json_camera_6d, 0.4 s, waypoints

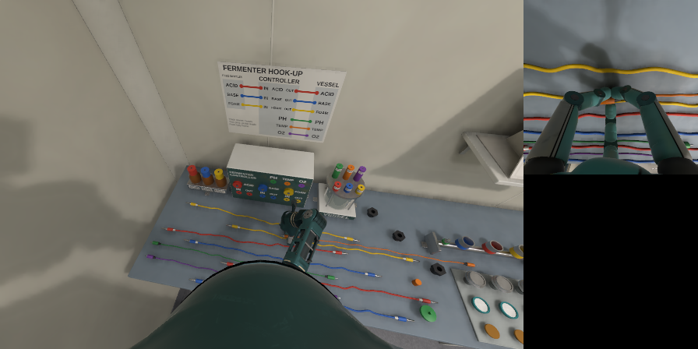R 122 263 880, 0 61 79, 78 50 -39, 10, tips 0 -8 151, 7 4 151, -20 12 151. Base. Camera 870, 0 -62 -79
{"arm": {"position": [0.122, 0.263, 0.880], "rotation": [0.630, -0.612, 0.477, 0.776, 0.497, -0.387], "gripper": 0.010, "thumb": [0.000, -0.008, 0.151], "index": [0.007, 0.004, 0.151], "middle": [-0.020, 0.012, 0.151]}, "base": [0.000, 0.000, 0.000]}

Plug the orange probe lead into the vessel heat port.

{"arm": {"position": [0.122, 0.249, 0.860], "rotation": [0.629, -0.612, 0.479, 0.777, 0.496, -0.388], "gripper": 0.000, "thumb": [0.000, -0.004, 0.149], "index": [0.003, 0.002, 0.149], "middle": [-0.016, 0.009, 0.150]}, "base": [0.000, 0.000, 0.000]}
